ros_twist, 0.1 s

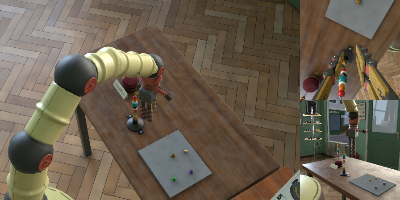R 627 -23 176, 0 1 -100, -99 -10 0, 29. Camera -192 -575 1602, 49 33 -81, 58 -82 2

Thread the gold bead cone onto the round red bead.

twist: {linear: {x: -0.019, y: -0.130, z: -0.097}, angular: {x: -0.02, y: -0.01, z: 0.62}}
gripper: {position: 0.029}
